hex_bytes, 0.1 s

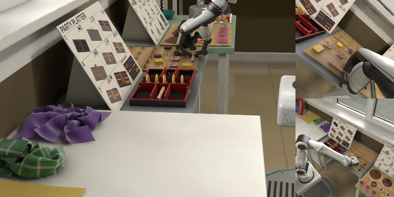R 162 529 1844, -1 100 1, -99 -1 11, 0, tips 24 53 155, 26 81 156, 9 62 105, -14 57 94, -30 55 84. Base. Camera 1266, -1 35 94, 100 4 0

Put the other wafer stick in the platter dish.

7FF7FF7F9800800800FFF8008167F38008008008008007CD8008007DA8008007E6800800800
